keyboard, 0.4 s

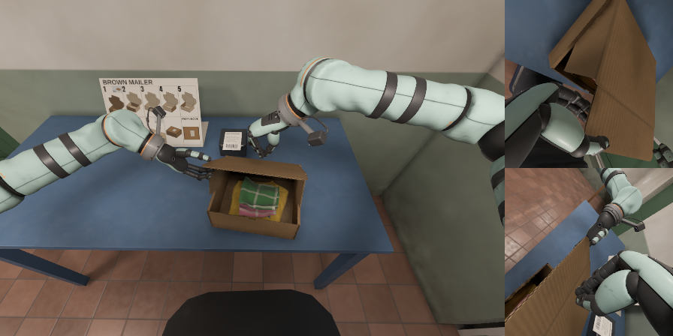R 23 351 340, 1 100 5, -99 0 17, 0, tips 11 33 103, 18 40 105, 3 41 105. L -109 390 335, 99 0 -16, 0 -100 1, 32, tips 13 -17 104, 18 -62 105, 3 -62 105. Base. Head -2 49. Camera 702, 0 77 64, 100 0 0

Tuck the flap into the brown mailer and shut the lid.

R> a6 r1 s2 i1 e3 L> d1 f1 i10 l2 x1
